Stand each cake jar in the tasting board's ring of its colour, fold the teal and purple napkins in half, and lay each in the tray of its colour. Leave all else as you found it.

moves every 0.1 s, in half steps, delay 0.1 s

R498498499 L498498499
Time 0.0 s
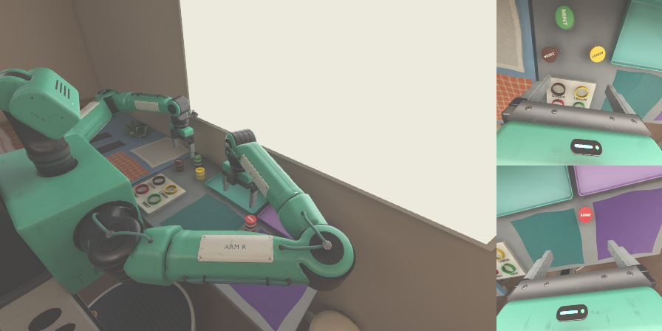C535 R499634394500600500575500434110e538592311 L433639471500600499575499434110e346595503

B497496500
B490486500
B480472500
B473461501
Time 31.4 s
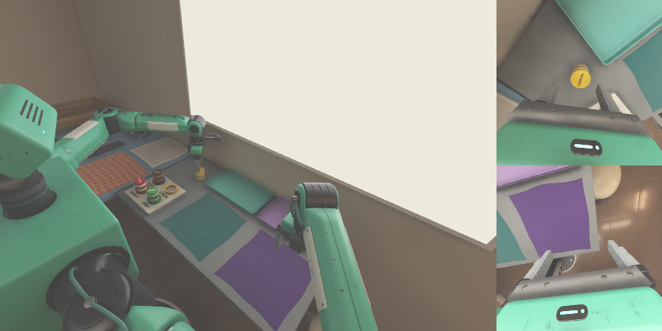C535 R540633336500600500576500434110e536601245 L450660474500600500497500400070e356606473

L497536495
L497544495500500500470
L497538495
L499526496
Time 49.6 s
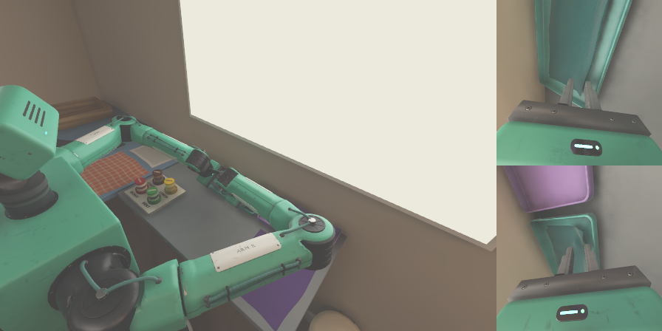C535 R508671427532586540446551433022e540606330 L474670455533586540445551434022e372612472

R514452421489500507500 L515450423491500508500
R540472397486502510503 L540472397486500510500e588484479
R554482383484502512500 L554484385484500512500
R553484380483502514500 L554484383483502514505
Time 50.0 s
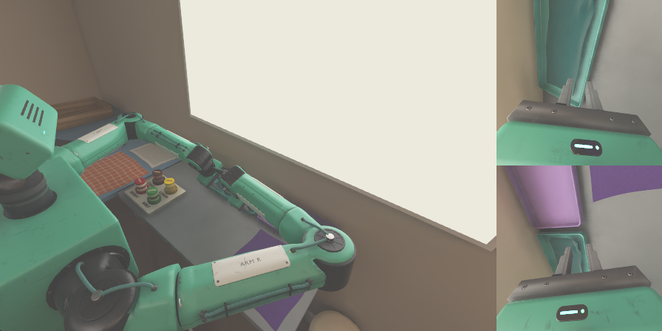C535 R513662410528590534443543431028e544600316 L478662438528590533443543430025e381608469

R550484384483502514500 L552486384483502514500
R550482384483502514505e503494380 L552484384484502512500e604496448
R551484382481502513500e497492380 L551484386486500512500
R551484382482500511500 L549484387486502512505
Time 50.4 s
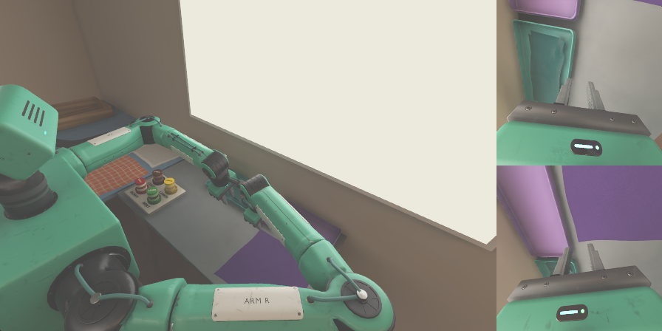C535 R523659385518596523438529427033e547599289 L490659414519596522438529427030e403607460

R553482382484500512500 L549484385483502514500
R551484382483502514505 L551484386483502514500
R550484384481502513500 L549486385484500512500
R550488384481502513500 L549490385484500512504e578506415
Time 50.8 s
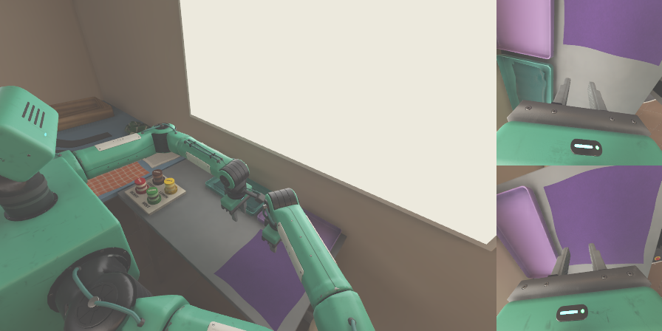C535 R534656360509599511435514425038e543600265 L501656389509599511435514425035e422607445

R547506393484502512500 L545508394484502510500e567510418
R541526408486502510500 L539526412487502509500
R524536442 L523538446492500506500
R509532476495500503503 L509534478
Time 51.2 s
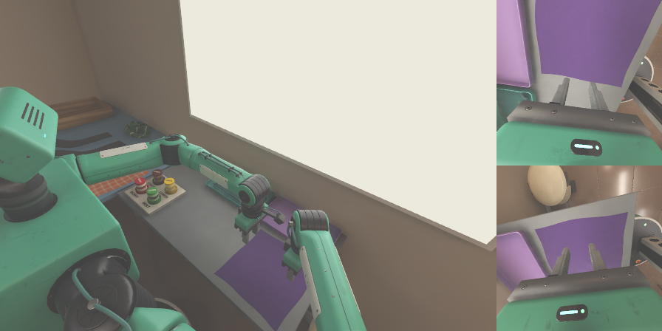C535 R544660338500600501434501425038e536605245 L511660368500600501434500425039e438611426

R499520496 L499522496
hold
hold
hold
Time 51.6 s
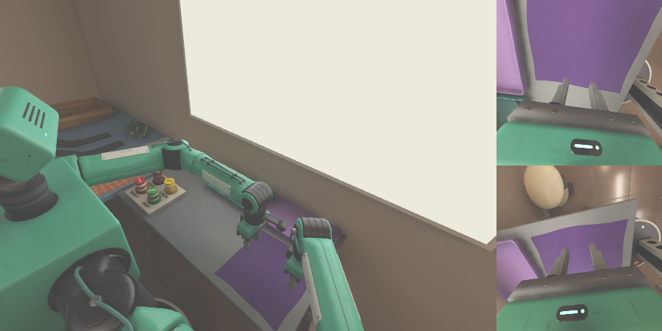C535 R544663337499600500434499425041e536605245 L511663367500600500434500425039e438613426

hold
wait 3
R496498501 L496498501
hold
L496498501
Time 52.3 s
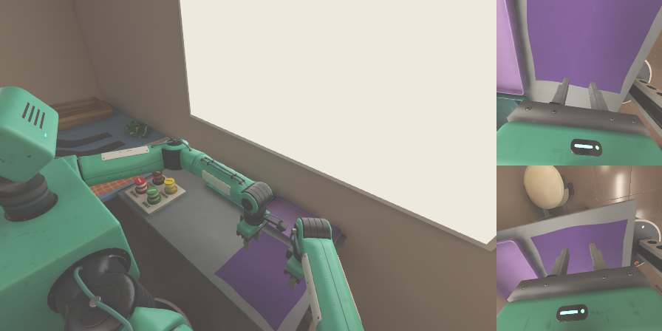C535 R544663337500600500434500425041e536605245 L511663367500600500434500425039e438613426

hold
hold
R496512501501498498500 L494514500
R494532505 L492530500500498500500
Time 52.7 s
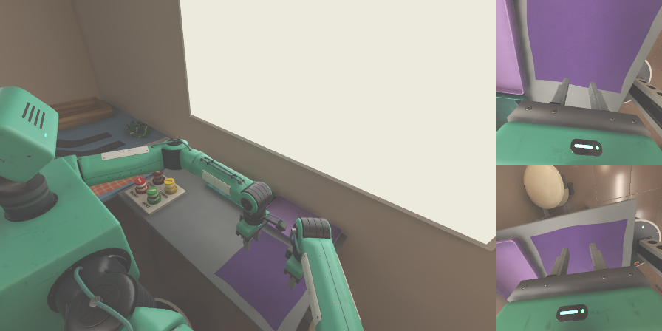C535 R544663338500600500434500425041e536605245 L511663367500600500434500425039e438613426

R494552506500496500500e506504514 L489548501500496500500
R494562506500494500500e507502517 L487558500500494500500
R494554506500494500500 L488556498500494500500
R494540505500496500500 L490542499
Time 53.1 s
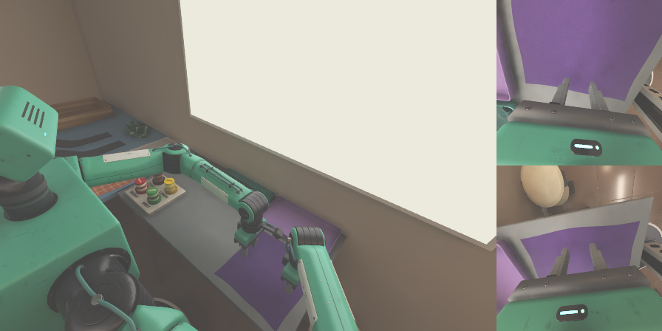C535 R543676339500600499437500422041e537606248 L509675367500600500437500422039e436619427

R497520503 L494520500500498500500
hold
R496498499
hold
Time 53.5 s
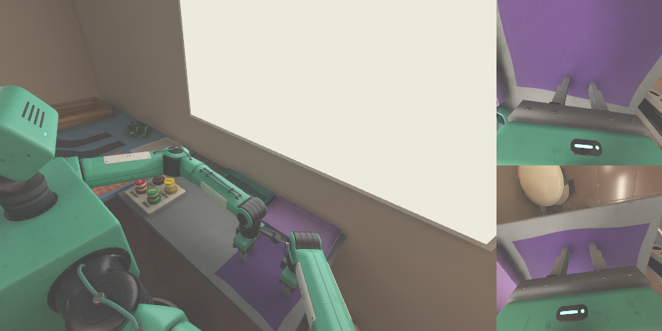C535 R543679339500600500438500422041e537607248 L508678367500600500438500422039e436621427

R498498499 L498498499
hold
hold
R498498499
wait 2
L496500499
R498502499 L496502499
R498504499 L498504499
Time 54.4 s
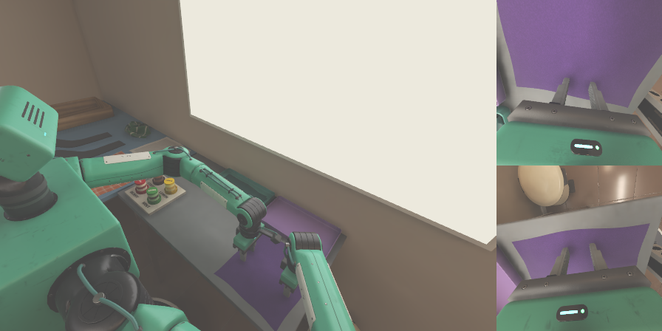C535 R543679339500600500438500422041e537607248 L508678367500600500438500422039e436621427

R498506501 L498506501
R498506501500500500497 L498508501
hold
R498506499500498500490 L498506501500500500490
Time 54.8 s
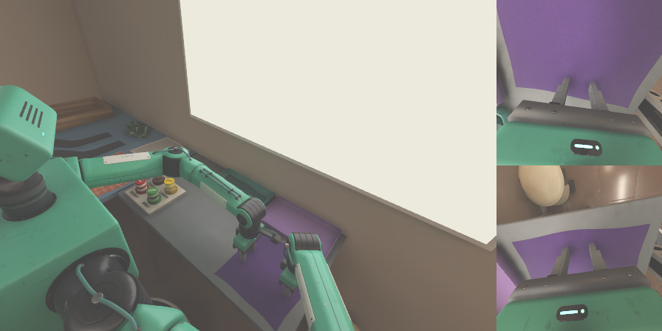C535 R543679339500600500438500422039e537607248 L508679367500600500438500422039e436622427

hold
R498506499500500500497 L499506502501500498497
hold
R500504500500500500490 L499506502502500501490
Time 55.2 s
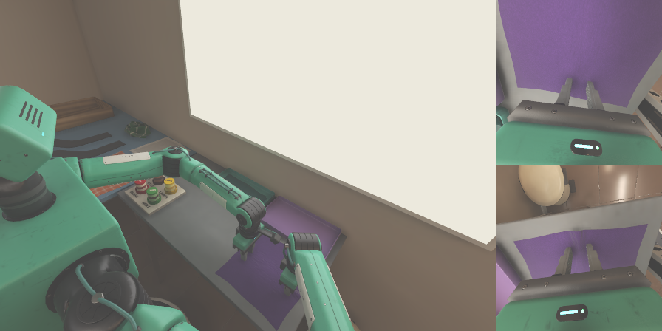C535 R543679339501600500438500422029e537607248 L508679367500600499438500422029e436622427

hold
R498504499500500500497 L499506502501500498497
R498506499 L499506502501500498500
R498498499 L498498499500500500500
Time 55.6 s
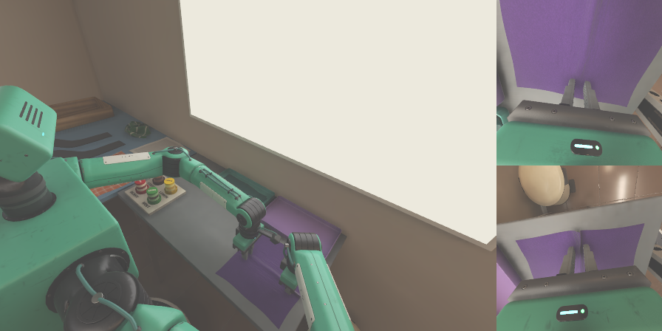C535 R543679339500600500438500421017e537607248 L508679367500600499438500422018e436622427

hold
hold
hold
hold
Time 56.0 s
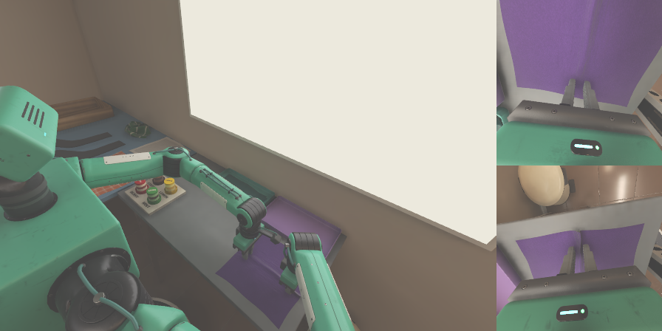C535 R543679339500600500438500421017e537607248 L508679367500600500438499422017e436622427

hold
R498500501 L498500501
R498502501500500500492 L498504501500500500492
R498504499 L498506499
L498508499
R498506499
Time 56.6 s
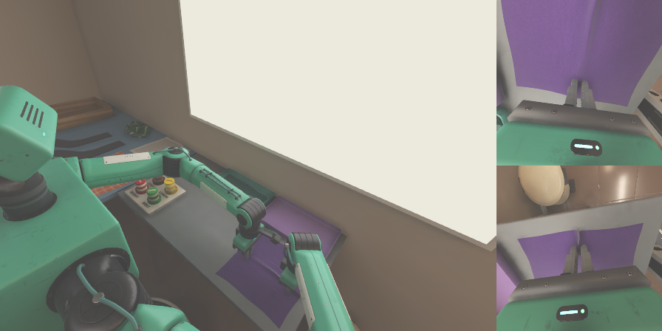C535 R543679339500600500438500421008e537607248 L508679367500600499438499422009e436622427

hold
L498506501
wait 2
L498494499
L498490501500500500531
L499486502
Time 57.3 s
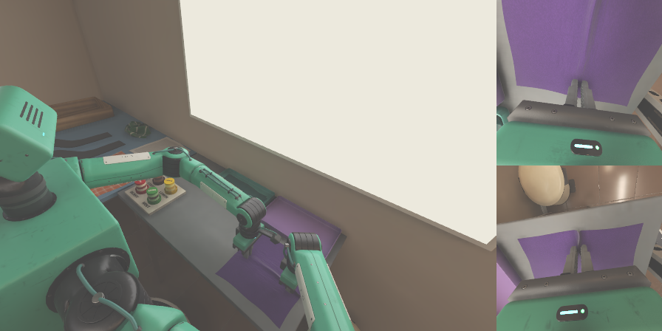C535 R543679339500600500438500421008e537607248 L508678367500600499438499422022e436622427

L499486502
hold
L499498502
L499506502
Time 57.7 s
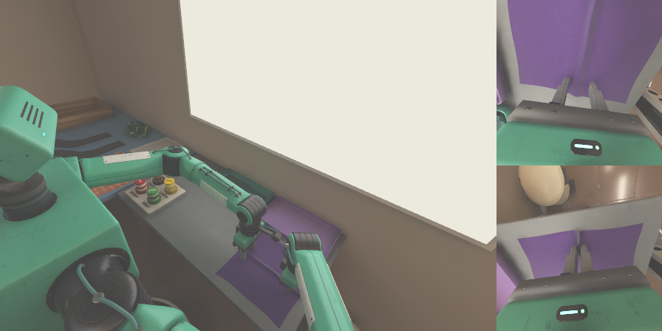C535 R543679339500600500438500421008e537607248 L508676367500600499438499422040e436621427

L499510502
L498510499
L498508499
hold
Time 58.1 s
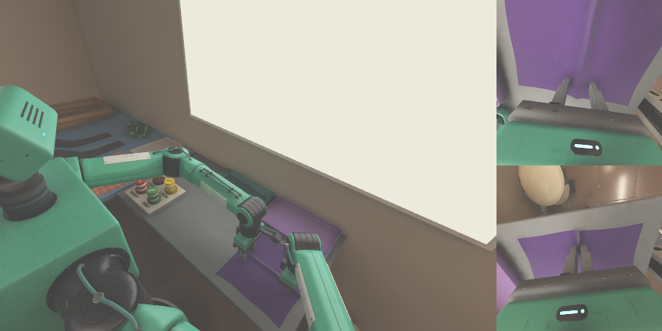C535 R543679339500600500438500421008e537607248 L508679367500600499438499422040e436622427

L498502499
hold
hold
hold
L498504499
hold
hold
L498506499
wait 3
L498506499500500500490
L498506499500500500490
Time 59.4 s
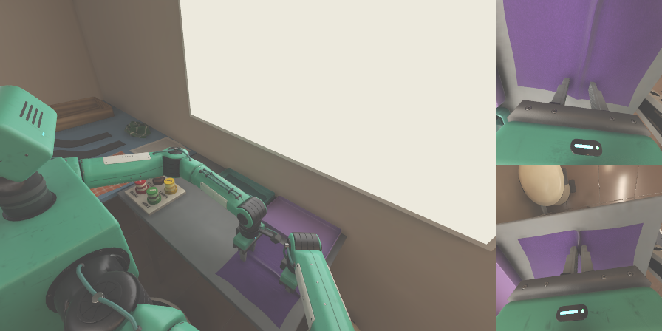C535 R543679339500600500438500421008e537607248 L508679367500600499438499422032e436622427

hold
hold
L498506499500500500493
hold
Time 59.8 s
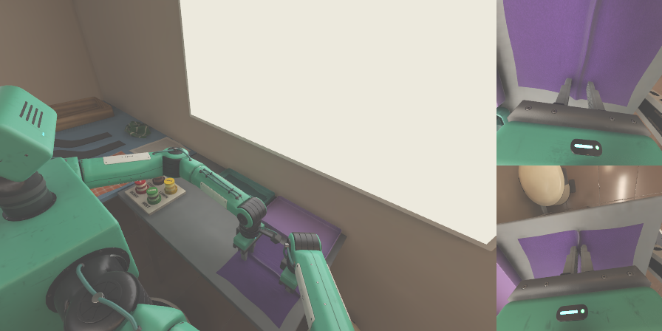C535 R543679339500600500438500421008e537607248 L508679367500600499438499422025e436622427

hold
hold
L498504501500500500493
hold
L498506501
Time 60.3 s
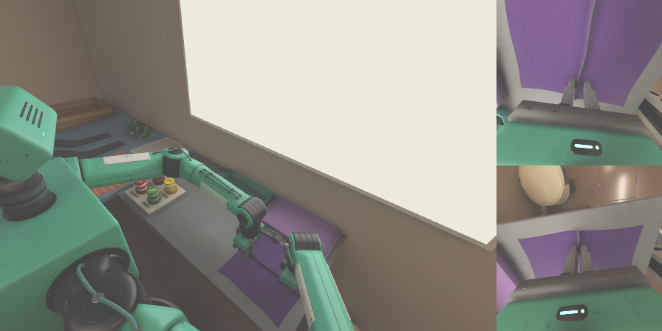C535 R543679339500600500438500421008e537607248 L508679367500600499438499422018e436622427

hold
L498506499500500500493
hold
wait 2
L498506501500500500496
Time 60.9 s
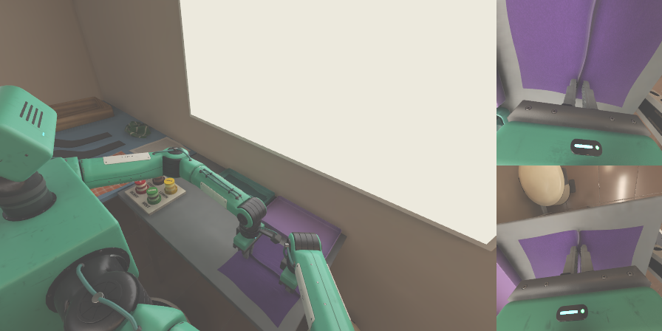C535 R543679339500600500438500421008e537607248 L508679367500600499438499422012e436622427

hold
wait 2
R498498499 L498498499
hold
hold
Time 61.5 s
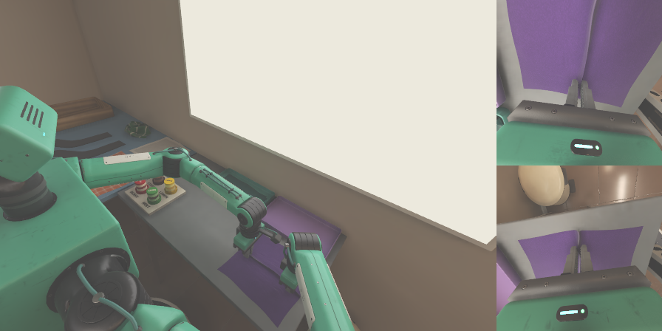C535 R543679339500600500438500421007e537607248 L509679367500600499438499422007e436622427

hold
hold
R498496499500500500495 L498498501500500500495
L498496501
R498492501 L498492499
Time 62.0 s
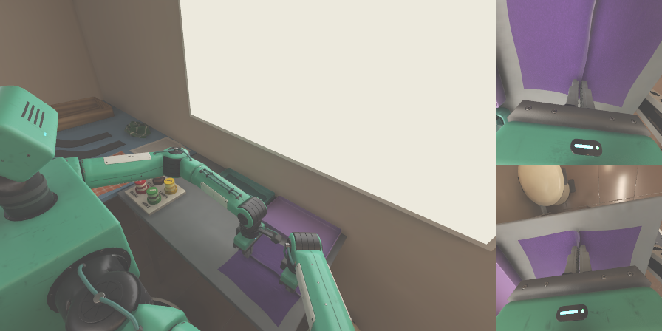C535 R543679339500600500438500421002e537607248 L508679367500600499438499422002e436622427

R498490501 L498490499
R498480501501500498500 L498482499501500498500
R499468502 L499470502
R501448504503500497500 L501448504503500497500
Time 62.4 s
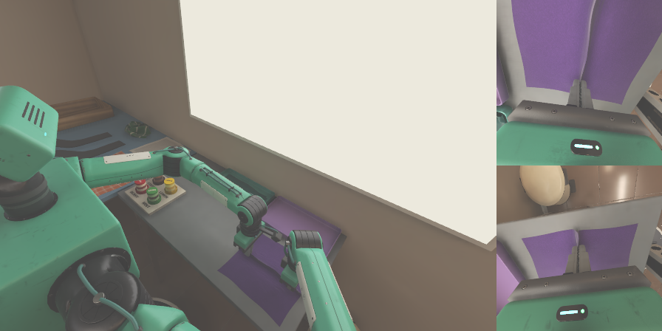C535 R544676340501600500438501421002e537607248 L509676367500600500438500422002e436621427

R502430507505500497500 L504430507506500495500
R507416511506500495500 L509418513508500494500
R512412516506502494500 L511412518508500494500
R518410524509502492500 L516408524509500492500
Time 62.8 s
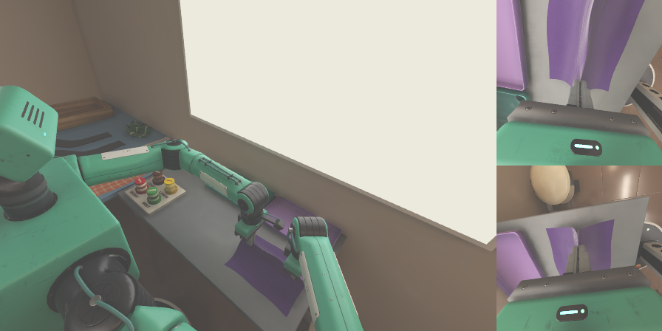C535 R545661341503600504438505422002e537605247 L510661369503600504438505422002e437614428

R518410529511500493500 L519410527511500493500e504440493
R518420529511500493500 L519422527511500493500e502442492
R518434524509500492500 L518434524511500493500e497452495
R511452518506500494500e505490512 L513452519508500494500
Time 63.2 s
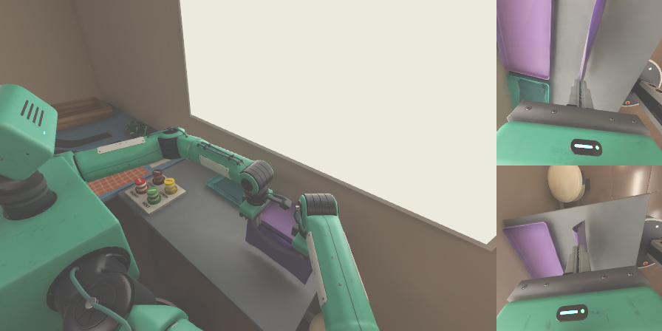C535 R549644347508599511438514423002e537601249 L514644375509599511438514423002e437601427

R507468512504500495500e503488505 L507468512504500495500
Re501492502 L501486504
R498496501
hold
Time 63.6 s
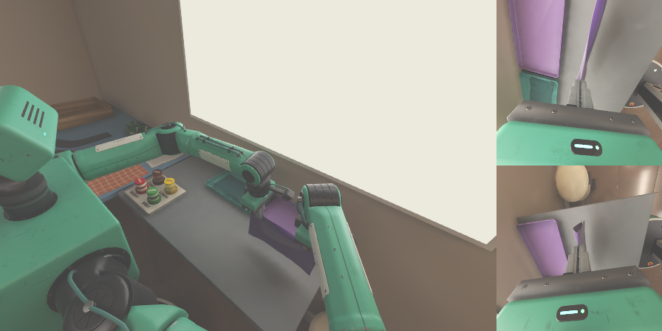C535 R551638349511599513438517423002e538599251 L516638377511598513438517423002e437596427

R498498499
R498498499502500501500
hold
hold
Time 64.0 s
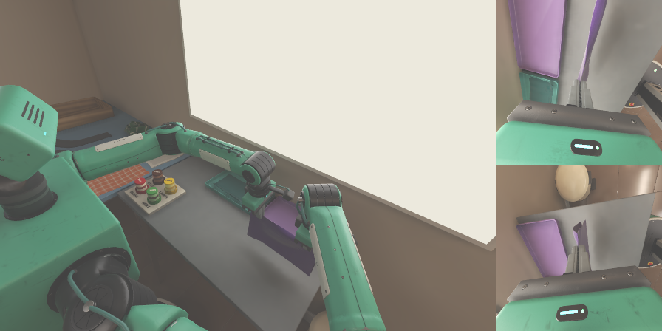C535 R551639349511598514438517423002e538599250 L516638377511598513438517423002e437597427

R507498517506500495500 L507498517506500495500
R522500536511500491500 L522500536513500491500
R542502563519500485500 L542502563519500485500
R557502582527500479500 L558502584527500479500
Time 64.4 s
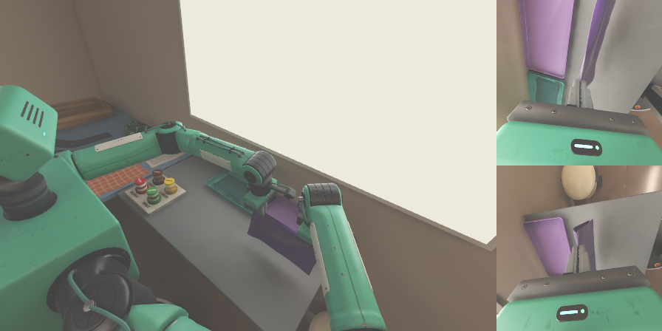C535 R556639356516596521440527425002e539599253 L522639384517596521440527425002e436596427

R565502595531500474500 L567502598530500476500
R568502598533502473500e514500542 L568500598533502474500e498494499
R568502600533502474500 L568500600533502473500e501494498
R568500598533502474500 L568500600533502473500e504500495
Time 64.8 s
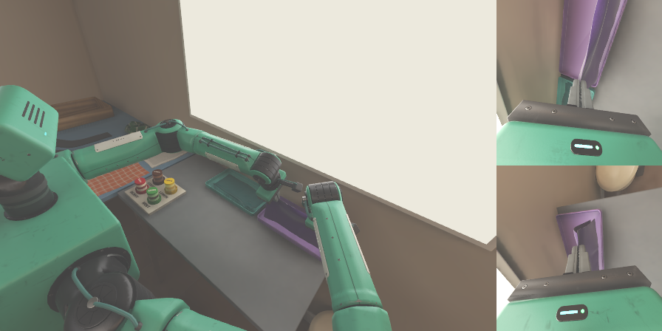C535 R569640374531587539445550433002e542600260 L535640402531587539445550433002e436594427

R567500598533500473500 L568498598532500472500e507510492
R565502595533500474500 L566500593531502474500e510516488
R555514580528500477500 L555514580527502479500e513524485
R540528560522502482500 L540530560522502484500
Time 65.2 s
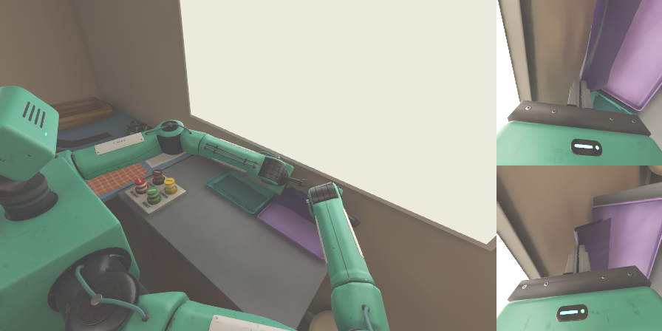C535 R584641394545569556456572446002e545601270 L549641423546569556456572447002e437595426

R517542528 L517544526
R495548496502500501500 L493548496501500498500
R475544472492500506500 L475544472492500506500
R466536460487500509500 L466536460487500509500
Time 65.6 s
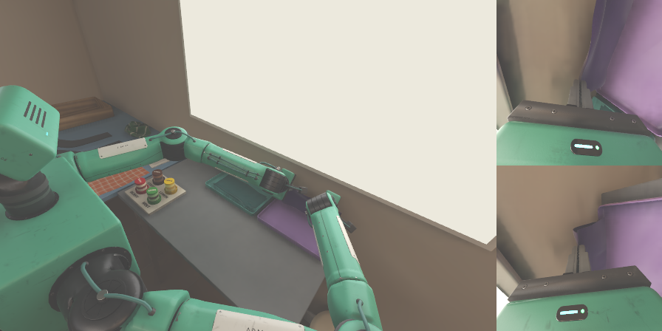C535 R587650399549564560459577451002e546606274 L552650427549563560459577451002e438601425

R461534457486500512500 L461536457484500510500e498510506
R463536457486500512500 L462536459486500512500e499510502
R465538458486500512500e496498486 L464538460486500512500
R465538462486500512500 L466538460486500512500
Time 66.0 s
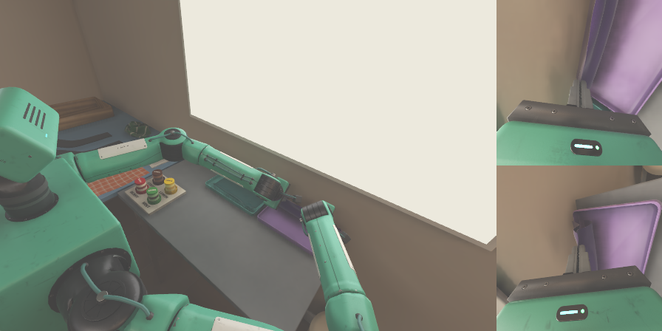C535 R579658390543573553454568444002e545607269 L545658418544573553453568444002e437603427

R469536465486500510500 L469538465486500510500
R470542468486500510500 L472542468486500510500
R475540472487500509500 L475540472489498509500
R478540475489500509500 L477538474489500509500
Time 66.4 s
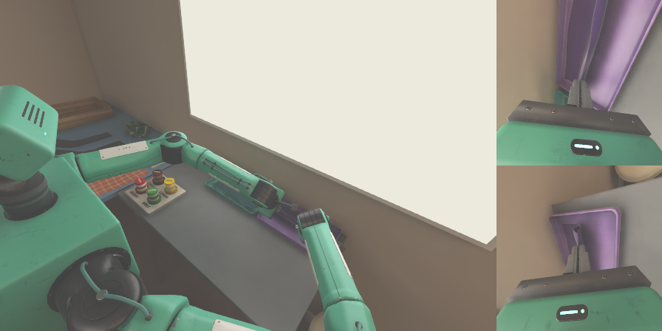C535 R573667383537581546448559438002e544607266 L539667411537581545448559438002e436607428

R481534480491500508500 L480534477489500507500
R484528485492500506500 L484526485492500506500
R488516490 L490516491
L495504496
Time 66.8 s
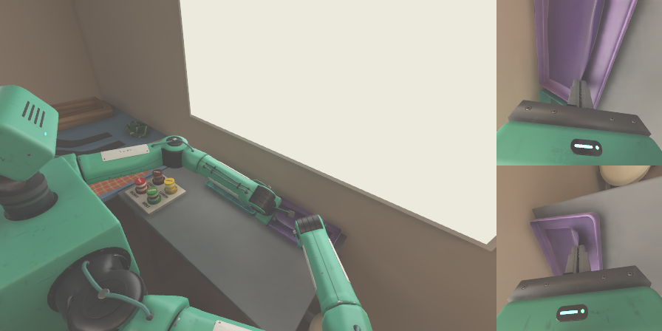C535 R570675379533585540445552434002e544609266 L536674407533585540446552434002e436612428

hold
hold
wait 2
R498498499500500500513 L498498501500500500513
hold
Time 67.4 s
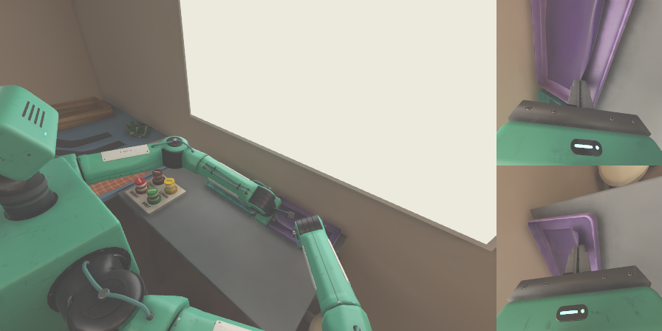C535 R570675378533586540445552434003e544609266 L536674407533586540446552434002e436612428

hold
hold
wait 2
R493486496 L494486494
R488470490500500500507 L489472488500500500507
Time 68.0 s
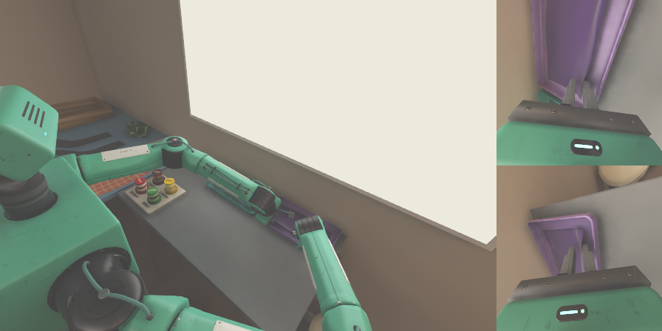C535 R570674378533586540445552434015e544609265 L536674406533586540445552434015e436612429

R482452482 L482452482
R477438472495500503516 L477438474495500503512
R467424463484500512500e494470486 L467426463484500512500
R460418454475500520512 L460420454475500522512
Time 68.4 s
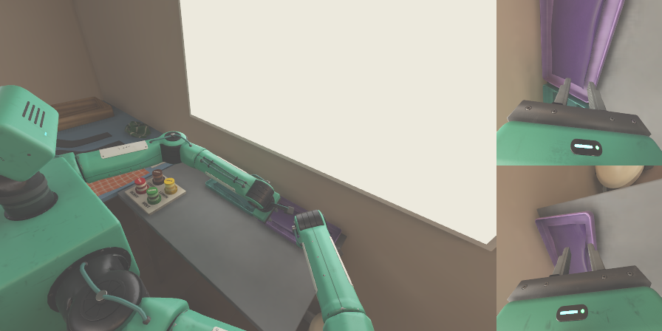C535 R566664374531587538444549433034e542607261 L532664402531587538445549433034e435608430

R458418452470498524500e501482502 L458422452470500524500e502470494
R460424452467498526504e503470518 L460428452469500526504
R469444465473500521500 L469446465475500520500
R479462479483500514500 L479466479484498512500
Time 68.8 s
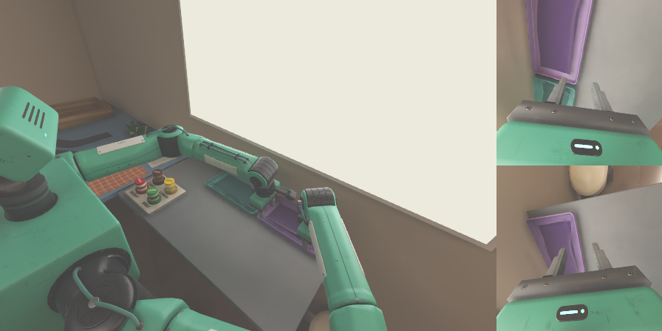C535 R558647363514598517438522425050e542599262 L524647391514598516438522425050e435600430

R488484490 L488486490
L497494495499500504500
hold
L498498501500500500500
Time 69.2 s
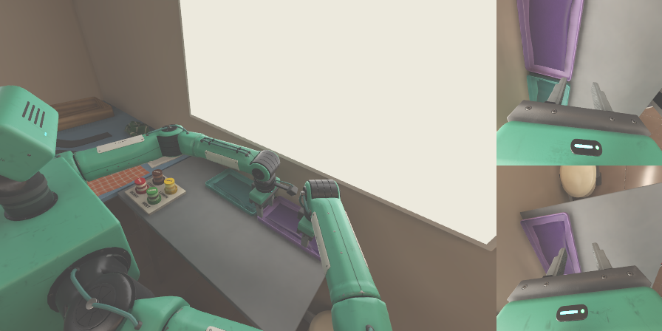C535 R557645362511598514438518424050e542598262 L523645390511599513437517424050e436600429

L496498501
hold
hold
hold
